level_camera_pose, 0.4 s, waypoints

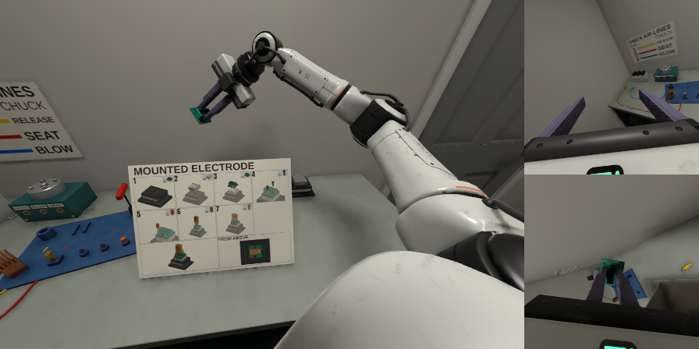R -182 145 564, -76 61 22, 52 77 -36, 23. L -585 33 -173, -78 27 56, 62 34 71, 128. Base. Head -42 34. Camera 1375, 0 56 83, 100 0 0
R455536391424561522552577464023 L354508207422527556562534571128 B500500500 E500500

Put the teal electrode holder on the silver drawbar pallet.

R482553395448581526551554433001
